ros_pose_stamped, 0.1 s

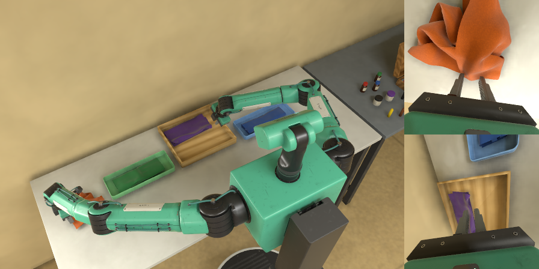R 689 -87 148, 42 2 -91, -91 -6 -42, 14. L 588 736 20, 0 0 -100, -100 -4 0, 36. Base. Camera -426 536 1566, 58 -28 -77, -46 -89 -2
right_pose: {position: {x: 0.6891, y: -0.0874, z: 0.1483}, orientation: {x: -0.713, y: 0.668, z: -0.149, w: 0.153}}
right_gripper: {position: 0.0140}
left_pose: {position: {x: 0.5881, y: 0.7361, z: 0.0204}, orientation: {x: 0.722, y: -0.691, z: -0.002, w: 0.001}}
left_gripper: {position: 0.0358}
base: {forward: 0.0000, left: 0.0000, turn_left: 0.000}

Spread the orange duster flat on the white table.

right_pose: {position: {x: 0.6890, y: -0.0875, z: 0.1484}, orientation: {x: -0.713, y: 0.668, z: -0.149, w: 0.154}}
left_pose: {position: {x: 0.5881, y: 0.7360, z: 0.0166}, orientation: {x: 0.722, y: -0.691, z: -0.002, w: -0.002}}
left_gripper: {position: 0.0388}
base: {forward: 0.0001, left: 0.0000, turn_left: 0.000}
